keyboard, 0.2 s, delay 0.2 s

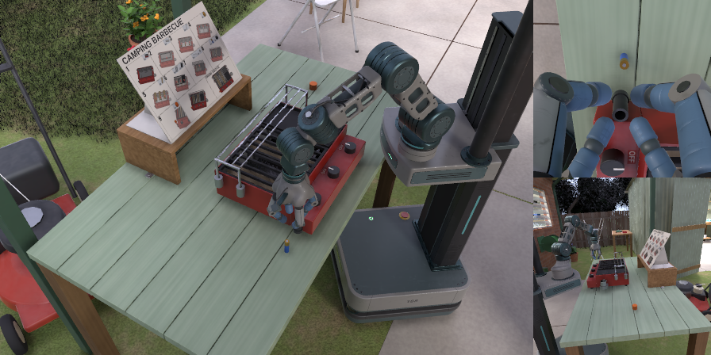R 61 1024 841, 0 100 1, -28 -1 96, 33, tips 0 -27 157, 25 0 156, 0 25 156, -25 0 157. Base. Camera 1167, -1 72 69, 100 1 0

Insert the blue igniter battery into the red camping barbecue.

> a1 f16 s2 z5
